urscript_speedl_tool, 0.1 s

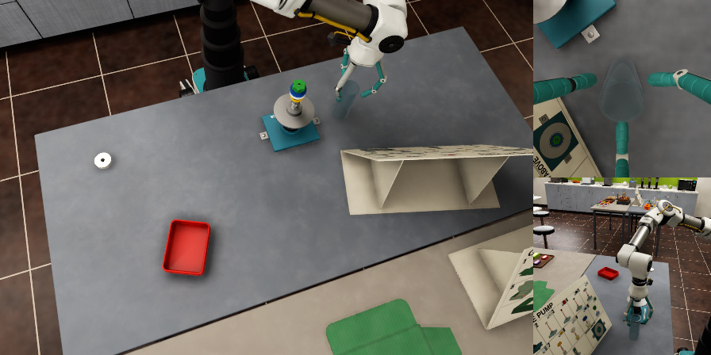R 261 857 605, 0 100 0, 71 0 71, 65, tips 0 -39 199, 34 20 199, -34 20 200. Base. Camera 1791, 4 93 37, 100 -4 0

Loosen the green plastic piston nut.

speedl(in_tool([-0.002, -0.002, -0.051, 0.00, 0.00, 0.00]), a=5)
rq_move(157)
set_thumb([0.000, 0.000, 0.000])
set_index([0.000, 0.000, 0.000])
set_middle([0.000, 0.000, 0.000])
set_base([0.000, 0.000, 0.00])
